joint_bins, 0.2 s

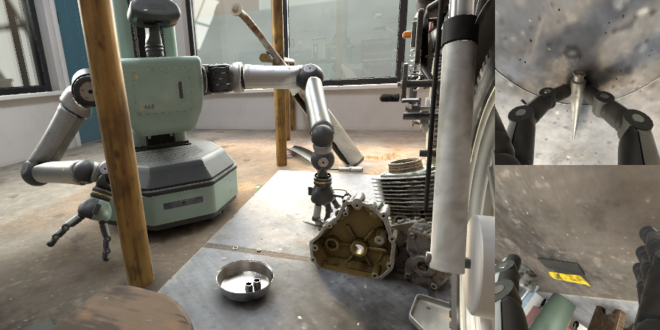R joints -13 39 -19 133 -25 -104 -33, 379 -330 88, 33 -49 -81, 8 87 -49, 126, tips 0 -75 145, 23 74 147, 0 74 147, -23 74 147. L joints 92 58 -132 90 -50 0 -122, 476 433 19, 0 0 -100, 43 -90 0, 12, tips 0 16 145, 23 -102 130, 0 -14 147, -23 -102 130. Torso joints 9. Camera 1386 -222 548, -89 37 -26, 40 91 -6

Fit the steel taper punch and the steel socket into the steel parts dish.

128 128 128 128 128 128 128 255 128 128 128 128 128 128 128 128 128 128 128 128 127 131 135 130 122 126 126 0 128 123 125 128 133 132 128 135 125 128 133 132 128
